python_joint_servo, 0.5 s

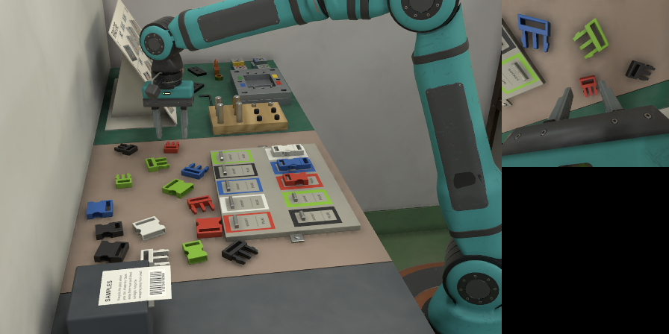R joints 33 13 95 0 72 71, 661 -395 52, -1 0 -100, 97 -25 -1, 48. Camera 756 857 614, -20 -86 -47, -97 23 -1
arm.servo_j([0.582, 0.233, 1.656, 0.001, 1.255, 1.237])
arm.gripper.move(0.048)

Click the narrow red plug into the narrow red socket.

arm.servo_j([0.583, 0.246, 1.661, 0.001, 1.233, 1.240])
